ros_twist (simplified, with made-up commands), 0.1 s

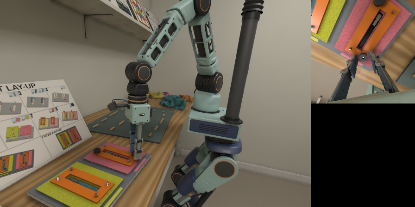R 257 379 51, 0 0 -100, 69 -72 0, 36. Base. Camera 47 845 359, 29 -93 -24, -95 -31 6

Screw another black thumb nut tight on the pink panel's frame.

twist: {linear: {x: 0.000, y: -0.005, z: 0.003}, angular: {x: 0.01, y: -0.01, z: 2.10}}
gripper: {position: 0.036}
cmd_vel: {linear: {x: 0.000, y: 0.000}, angular: {z: 0.00}}
